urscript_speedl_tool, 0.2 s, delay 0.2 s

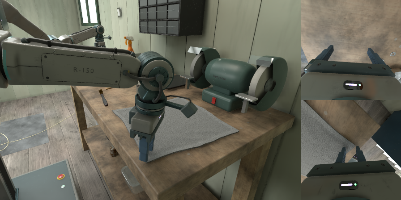R -12 300 364, -8 100 3, -32 0 -95, 32. L -407 260 1510, 0 100 0, 53 0 -85, 110. Camera 327, 0 40 92, 100 1 0

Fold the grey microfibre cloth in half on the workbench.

speedl(in_tool([0.009, 0.001, 0.020, 0.00, 0.00, 0.00]), a=5) # right
rq_move(182) # right
speedl(in_tool([0.000, 0.000, 0.000, 0.00, 0.00, 0.00]), a=5) # left
rq_move(0) # left
